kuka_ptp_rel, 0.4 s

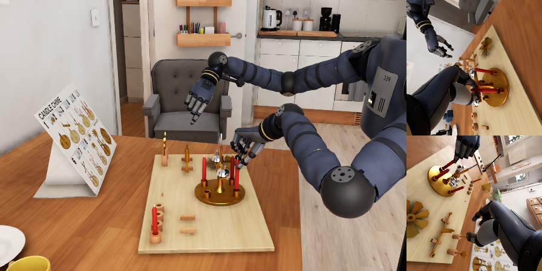R joints 53 46 -38 87 88 -70 -69, 626 -236 186, 43 3 -90, 8 99 7, 19, tips 15 23 124, 15 70 126, 6 43 74, -10 40 66, -21 39 60. L joints 60 32 -76 121 31 -64 9, 489 -8 128, 48 8 -87, -31 94 -9, 0, tips 16 -37 125, 16 -59 125, 7 -45 63, -10 -43 56, -22 -42 51. Torso joints 642. Base. Camera 582 1019 592, 1 -94 -35, -100 -1 1

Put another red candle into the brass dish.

R: GRIP(19.1)
L: PTP_REL {A1 -1.02, A2 0.11, A3 -0.45, A4 -0.44, A5 -1.20, A6 0.86, A7 0.00}
